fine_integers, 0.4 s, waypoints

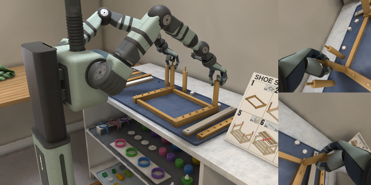R 624 -269 155, 0 0 -100, 92 -40 0, 30, tips 13 18 104, 20 60 105, 5 61 105, -9 34 55. L 639 55 157, 1 0 -100, -91 41 -1, 17, tips 13 -25 104, 21 -56 106, 4 -54 104, -9 -36 47. Base. Camera -428 -1072 634, 55 75 -38, 80 -60 -2
62427,-26923,15522,-26285,-17193,81,2972,1260,1815,10413,1954,6033,10539,532,6061,10547,-854,3357,5514,63920,5531,15671,-16991,26353,-109,1736,1329,-2478,10431,2065,-5564,10558,417,-5384,10447,-850,-3642,4672,0,0,0

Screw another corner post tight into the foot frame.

62425,-26934,15520,-26280,-17191,75,2948,1284,1845,10410,1951,6041,10541,529,6054,10514,-856,3385,5505,63879,5507,15689,-15425,27307,-99,229,1577,-5337,9143,1773,-3835,9936,442,-4294,9930,-846,-3573,4718,3,0,2
